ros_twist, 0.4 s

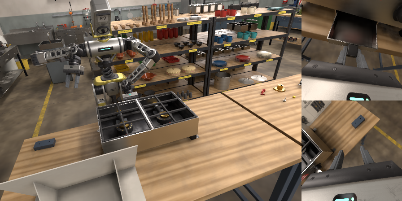R 498 -265 255, 47 -33 -82, -58 -82 0, 50. L 514 81 7, 82 0 -57, -1 -100 0, 28. Base. Camera 1593 -122 689, -83 26 -50, 33 94 -6

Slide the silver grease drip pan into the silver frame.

right_twist: {linear: {x: 0.000, y: 0.000, z: 0.000}, angular: {x: 0.00, y: 0.00, z: 0.00}}
right_gripper: {position: 0.050}
left_twist: {linear: {x: 0.007, y: 0.004, z: 0.021}, angular: {x: -0.02, y: 0.12, z: 0.00}}
left_gripper: {position: 0.018}
cmd_vel: {linear: {x: 0.000, y: 0.000}, angular: {z: 0.000}}
